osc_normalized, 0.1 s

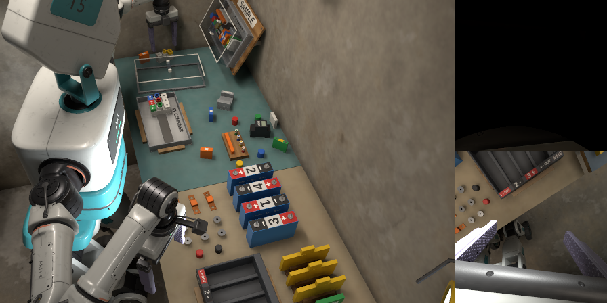R 290 -330 268, 0 0 -100, -42 -91 0, 128. L 192 806 81, 0 -1 -100, 87 49 0, 90. Base. Camera 372 -799 1187, 6 66 -75, 100 -2 6

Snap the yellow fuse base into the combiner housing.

[0.000, 0.000, 0.000, 0.000, 0.000, 0.000, -1.00, 0.000, 0.004, -0.002, 0.000, -0.004, 0.011, -0.41, 0.000, 0.000, 0.000]
